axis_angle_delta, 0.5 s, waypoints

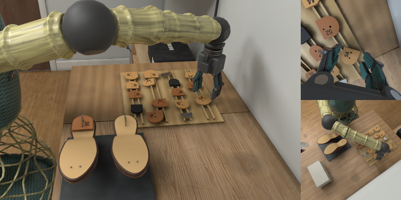R 893 32 60, -1 0 -100, 80 -60 0, 65. Base. Camera 694 -889 655, -1 82 -58, 100 3 3

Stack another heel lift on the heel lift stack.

position: -0.1 -0.1 -2.5; rotation: 0.12 -0.93 0.35 0.1
base: 0.0 0.0 0.0
